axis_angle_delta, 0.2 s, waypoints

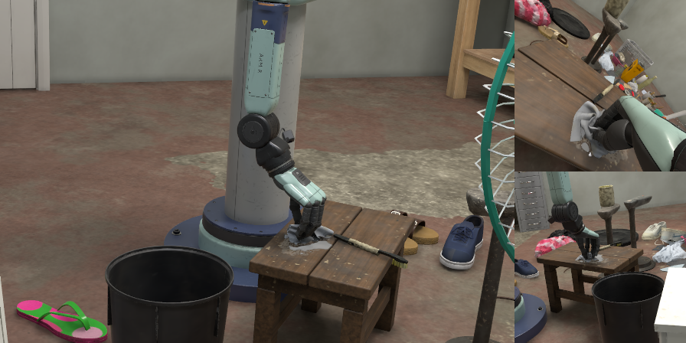R 362 269 285, 0 0 -100, -2 100 0, 0, tips 15 40 125, 22 52 126, 3 46 125, -13 47 121, -28 49 109. Camera 1919 831 995, -86 -38 -33, -42 90 7

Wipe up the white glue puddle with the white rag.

position: 0.0 0.0 -0.1; rotation: 0.05 0.82 0.57 0.2; thumb: 0.4 3.6 -1.9; index: -0.3 -2.3 -1.1; middle: 0.2 -0.8 -0.5; ring: 0.0 0.0 0.0; little: 0.0 0.0 0.0
